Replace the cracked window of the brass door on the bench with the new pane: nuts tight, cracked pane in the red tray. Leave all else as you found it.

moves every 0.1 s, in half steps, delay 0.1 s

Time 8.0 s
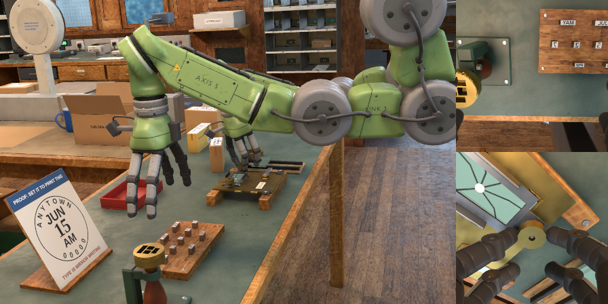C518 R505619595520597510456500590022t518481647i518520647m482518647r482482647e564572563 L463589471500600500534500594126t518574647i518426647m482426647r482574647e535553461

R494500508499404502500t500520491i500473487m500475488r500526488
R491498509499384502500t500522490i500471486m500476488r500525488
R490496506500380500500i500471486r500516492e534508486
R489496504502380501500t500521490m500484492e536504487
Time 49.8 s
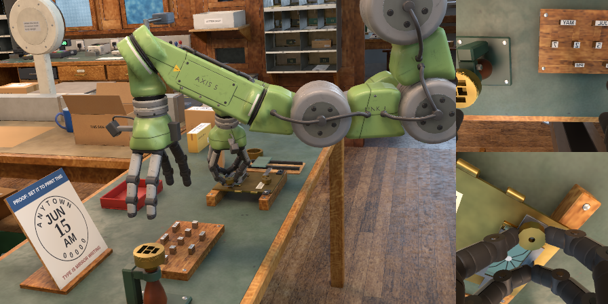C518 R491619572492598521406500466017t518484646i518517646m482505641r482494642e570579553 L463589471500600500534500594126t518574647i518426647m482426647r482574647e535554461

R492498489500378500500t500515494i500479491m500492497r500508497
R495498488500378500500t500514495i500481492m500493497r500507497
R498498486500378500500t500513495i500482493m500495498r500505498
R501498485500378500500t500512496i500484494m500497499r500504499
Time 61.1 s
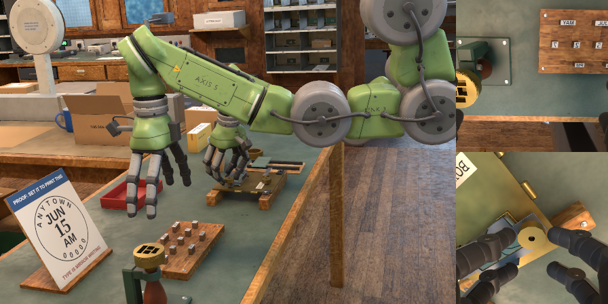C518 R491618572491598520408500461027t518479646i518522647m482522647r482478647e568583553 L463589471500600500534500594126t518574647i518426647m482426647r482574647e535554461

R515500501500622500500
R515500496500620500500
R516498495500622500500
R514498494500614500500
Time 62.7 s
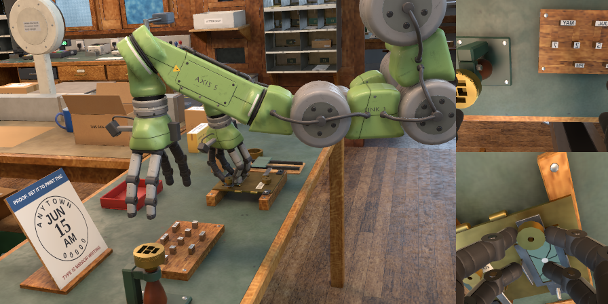C518 R495619572512597519415501552022t519481647i518519647m482517647r482483647e562576553 L463589471500600500534500594126t518574647i518426647m482426647r482574647e535554461

R490498502500380500500t500521491i500472487m500474487r500526487e538510496
R489498499502380501500t500521491i500471486r500520490
R487496498499378502500i500471486m500484492
R489496495499378502500t499519492i500473487m500486493r500515493
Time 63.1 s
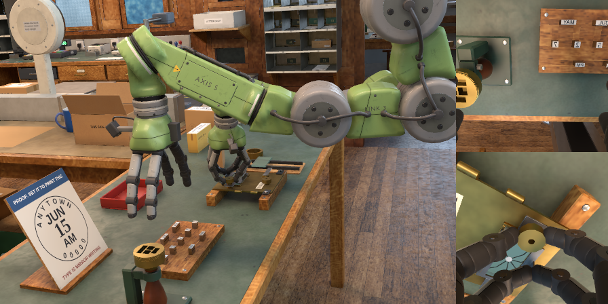C518 R491619572491598520410500457018t519483646i518517646m482505642r482494641e572579553 L463589470500600500534500594126t518574647i518426647m482426647r482574647e535554461

R490498493500378500500t499518493i500475489m500487494r500513495
R494498490500378500500t499517493i500476489m500488494r500512495
R495496488499380502500t500516494i500478490m500490495r500510495
R497496487499380502500t500514494i500480491m500491496r500508496
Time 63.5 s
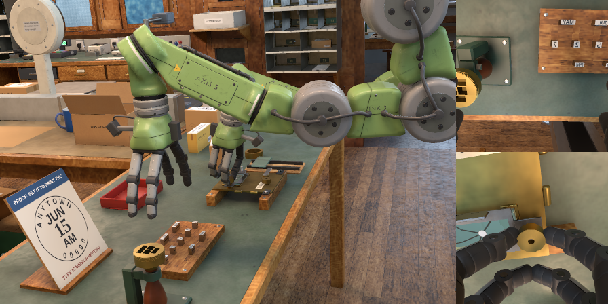C518 R489619569480598507467500406018t519483646i518517646m482505642r482494642e575579554 L463589471500600500534500594126t518574647i518426647m482426647r482574647e535554461

R502496487499378502500t500513495i500481493m500493497r500507497
R504498487500378500500t499512495i500482493m500494497r500506497
R506498487500378500500t499512496i501483494m500494498r500505498
R510498489500378500500t499511496i501483494m500495498r500504498
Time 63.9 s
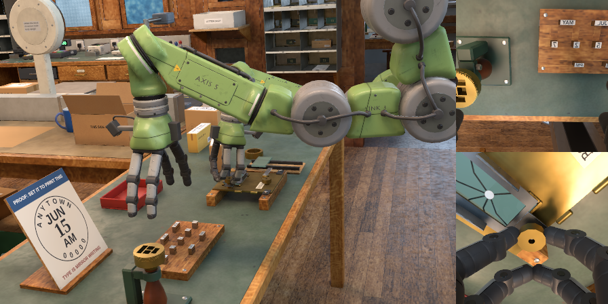C518 R489619566482598487561500421019t519483646i518517646m482506643r482494643e573574557 L463589471500600500534500594126t518574647i518426647m482426647r482574647e535554461

R513498491500378500500t499510496i501484494m500496498
R514496494498378499500t499509497i501484494r500503499
R515498496498378499500i501485495m500497499r500502499
R516498499500378500500t500508497i501486495m500498499
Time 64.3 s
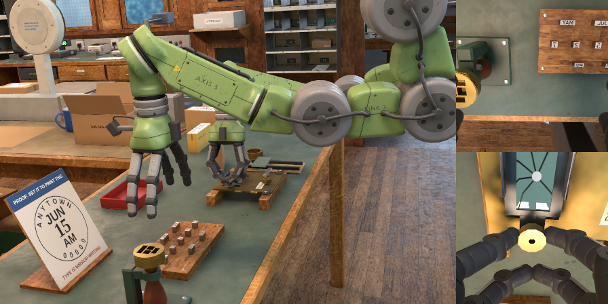C518 R492619565497598478599500486019t518483646i518518647m482506643r482494643e568569559 L463589471500600500534500594126t518574647i518426647m482426647r482574647e535554461

R515496501500380500500i501486495r500502499
R514498503501378498500i501487495m500499499r500501499
R514498507501378498500r500501500
R511498510500378500500i501487495
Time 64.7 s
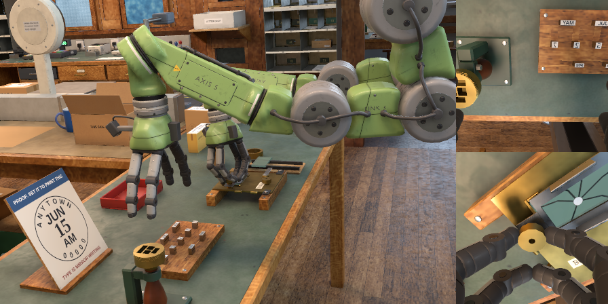C518 R495619566516598486565500576019t519483646i518518647m482507643r482493643e560557558 L463589471500600500534500594126t518574647i518426647m482426647r482574647e535554461

R510498512500378500500i501485494m500497499r500503499
R505496512500386500500t500510496i501484494m500496498r500504498e495488488
R504498509501428498500i501484494
R503498504501472498500t499510497i501485495m500496499
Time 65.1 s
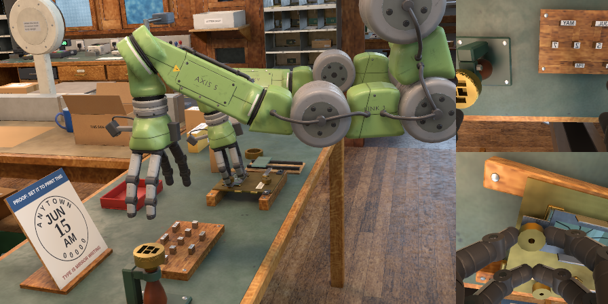C518 R496619569522598502488500599019t519483646i518517646m482506643r482493643e559554556 L463589471500600500534500594126t518574647i518426647m482426647r482574647e535554461

Ri501484494m500496499
R504498500
Rt500506498i501490497m500499500r500501500
R504498500500504500500t500502499i500496499
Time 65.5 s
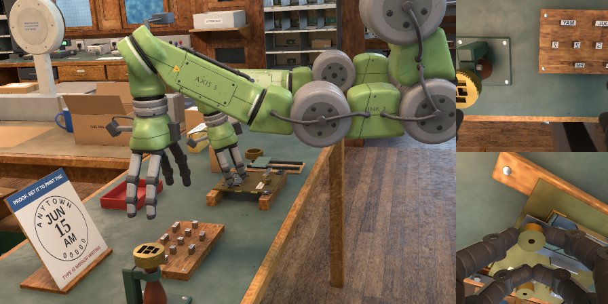C518 R496619569522597504483500599019t518483647i518517646m482506643r482493643e559554556 L463589471500600500534500594126t518574647i518426647m482426647r482574647e535554461

R505498498500514500500t500499500i500501500m500501500r500499500
R504498496500550500500t500499500i500501500m500501500
R503500490499588502500t500498500i500501500m500502500r500498500
R499500488499606502500t500498500i500502500m500503500r500498500
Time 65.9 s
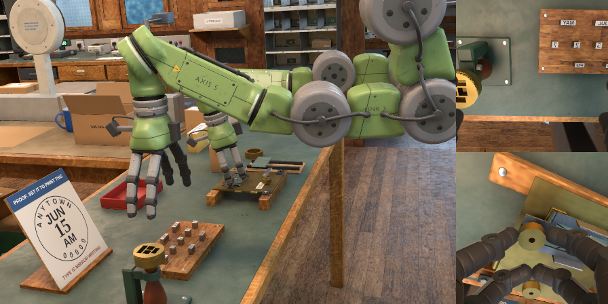C518 R496618568522597498507500600023t519481647i518520647m482507643r482492643e559556557 L463589471500600500534500594126t518574647i518426647m482426647r482574647e535554461

R497500487500610500500t500497500i500503500m500504500r500496500
R496498489498610499500m500506501r500494501
R494498490500610500500m500509502r500491502
R492498494500610500500m500509503r500492503
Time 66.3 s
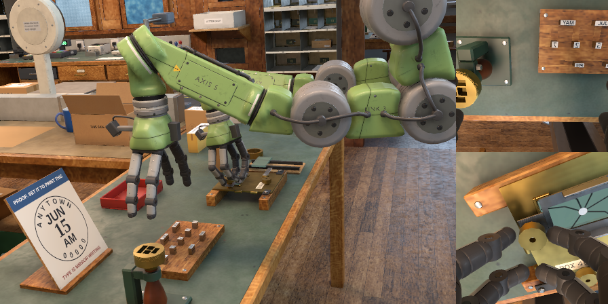C518 R495618565514597483577500564028t519478647i518522647m482512644r482487644e562563559 L463589471500600500534500594126t518574647i518426647m482426647r482574647e535554461

R491500496500610500500m500507502r500493502
R489500499500610500500m500505501
R488500501500608500500r500497501
R489498504500610500500
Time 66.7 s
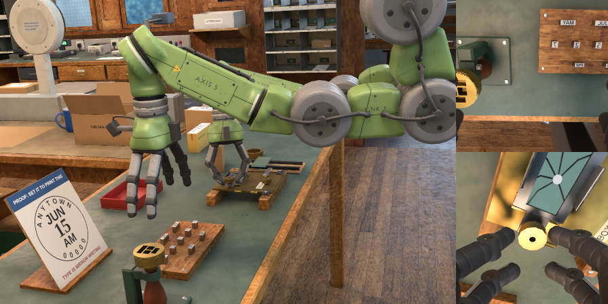C518 R492619564500598478600500500029t519478647i518522647m482520646r482480646e566571559 L463589471500600500534500594126t518574647i518426647m482426647r482574647e535554461

R491498504500610500500
R493500505500610500500
R494500508500610500500
R495498511500610500500
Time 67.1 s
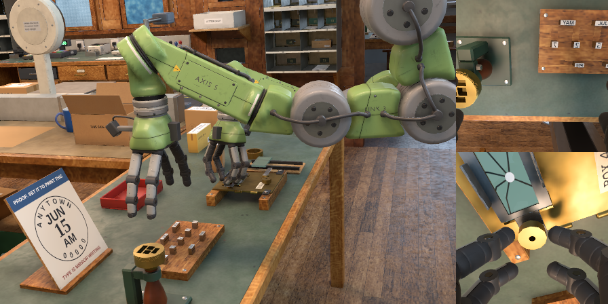C518 R489619566483598486562500422029t519478647i518522647m482522646r482478647e573580556 L463589471500600500534500594126t518574647i518426647m482426647r482574647e535554461

R498498513500610500500
R500498513500610500500
R503498513499602502500
R503498508499566502500
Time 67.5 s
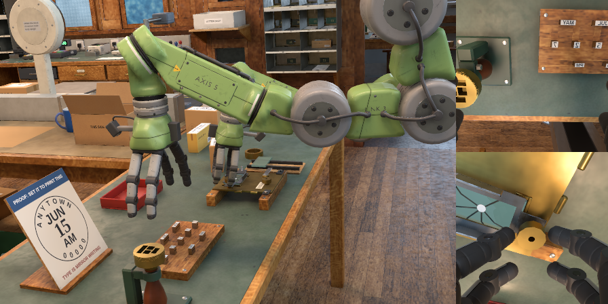C518 R488618569478598503488500401029t519478647i518522647m482522646r482478647e574583554 L463589471500600500534500594126t518574647i518426647m482426647r482574647e535554461

R503500504500526500500
hold
hold
R504498497500496500500t500504500i500496500m500498501r500503500
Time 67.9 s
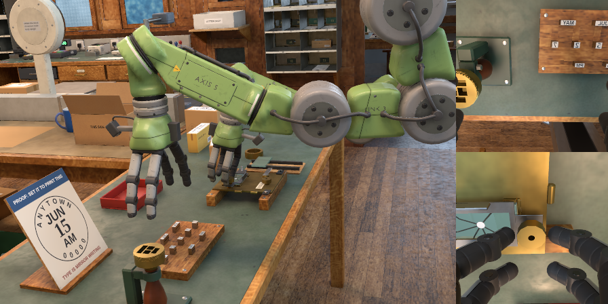C518 R488619570479597507468500405029t519478647i518522647m482522646r482478647e574583554 L463589471500600500534500594126t518574647i518426647m482426647r482574647e535554461

R504498496500486500500t500506500i500494500m500496501r500505500
R504498493500450500500t500506500i500494500r500505500
R503500490500414500500t500502499i500498499m500498499r500502499
R504500488500394500500t500506497i500492496m500492496r500508497
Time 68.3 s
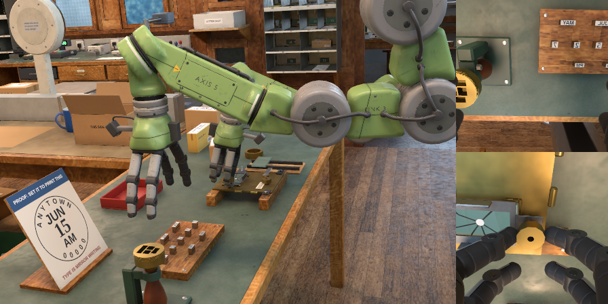C518 R489618569478597504483500401021t519481647i518518647m482519647r482482647e574583554 L463589471500600500534500594126t518574647i518426647m482426647r482574647e535554461

R504498487500390500500t500512495i500484493m500485494r500514494
R506498487500390500500t500516493i500477490m500480491r500520491
R510498489498390499500t500521491i500472486m500478489r500521489
R512496490498390499500t499519491i500473487m500486492r500514492
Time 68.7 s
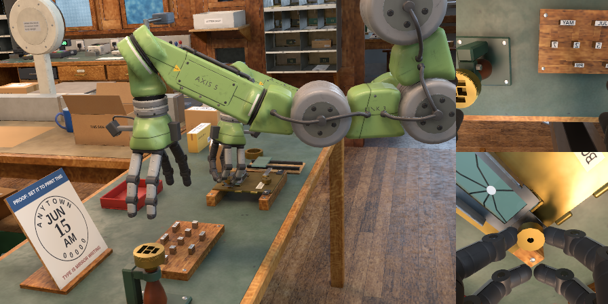C518 R490619566483598486565500424018t519483646i518516646m482506642r482495642e571579557 L463589471500600500534500594126t518574647i518426647m482426647r482574647e535554461

R513496493499390502500t499520492i500474488m500487494r500513494
R514496494499388502500t500518493i500475489m500488495r500512495
R515496496500388500500i500476489m500489495r500511495
R514498498500390500500t500516494i500478491m500490496r500510496
